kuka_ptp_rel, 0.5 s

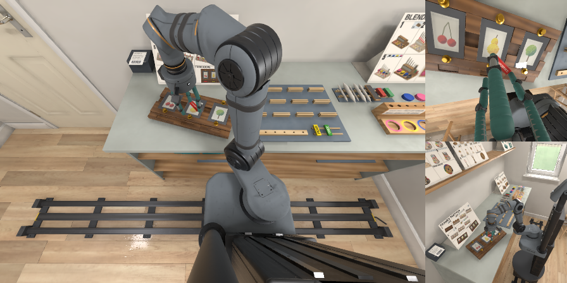R joints -27 -23 5 99 -33 90 -16, 417 277 91, 9 -7 -99, 65 -76 11, 65. Torso joints 549. Base. Camera 4 171 564, 46 1 -89, 3 -100 0

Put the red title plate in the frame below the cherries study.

PTP_REL {A1 -7.45, A2 -2.60, A3 15.06, A4 -16.98, A5 -1.47, A6 3.89, A7 -16.69}
GRIP(59.9)
